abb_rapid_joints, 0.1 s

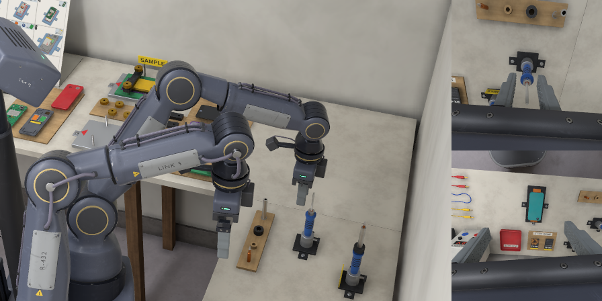R joints 94 -50 100 68 30 103 16, 375 49 1163, 0 0 -100, 0 100 0, 110. L joints 15 31 1 71 -21 73 -17, 527 389 968, 0 0 -100, 15 99 0, 31. Torso joints 474. Base. Camera 452 -968 2181, -7 78 -63, 99 12 4
T_ROB_R: MoveAbsJ [94.3,-49.8,100.2,68.0,29.7,102.7,15.7], vmax, fine, tool0;
T_ROB_R: g_MoveTo 110.0;
T_ROB_L: MoveAbsJ [15.0,31.2,1.4,71.4,-21.0,73.4,-17.2], vmax, fine, tool0;
T_ROB_L: g_MoveTo 30.8;
Set_torso [473.9];
Set_base [0.0,0.0,0.0];

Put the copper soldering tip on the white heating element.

T_ROB_L: MoveAbsJ [14.5,24.3,1.1,83.6,-21.3,68.7,-14.9], vmax, fine, tool0;
